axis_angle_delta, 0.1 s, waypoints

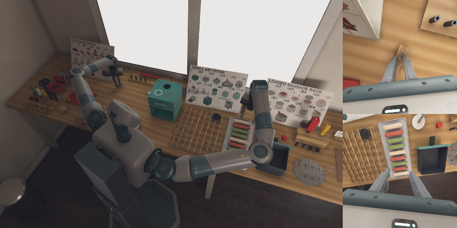R 625 -399 318, 0 0 -100, 0 -100 0, 62. L 561 685 31, 0 0 -100, 63 -78 0, 21. Base. Camera -294 -598 1446, 48 40 -78, 61 -79 -4

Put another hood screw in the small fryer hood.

right position: 0.0 0.0 0.0; rotation: 0.44 0.06 -0.90 0.1
left position: 0.0 0.0 0.0; rotation: -0.72 -0.25 0.65 0.1
